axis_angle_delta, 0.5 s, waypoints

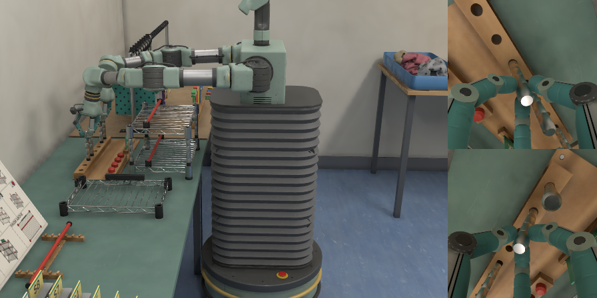R 715 -73 142, 22 0 -97, -97 1 -22, 14, tips 0 -15 146, 14 8 145, -13 7 145. L 715 136 140, 22 0 -98, 98 -1 22, 15, tips 0 16 146, 13 -8 145, -13 -7 145. Base. Camera 84 2161 850, 4 -94 -35, -100 -4 0

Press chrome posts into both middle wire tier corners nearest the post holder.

right position: 0.0 0.1 -0.6; gripper: 1.0; thumb: 0.0 2.4 -1.3; index: -2.7 -1.5 -1.9; middle: 2.7 -1.5 -1.9
left position: 0.1 0.0 -0.5; rotation: -0.02 -1.00 0.02 0.4; gripper: 0.9; thumb: 0.0 -2.3 -1.2; index: -2.7 1.6 -1.9; middle: 2.6 1.5 -1.9
base: 0.0 0.0 0.0
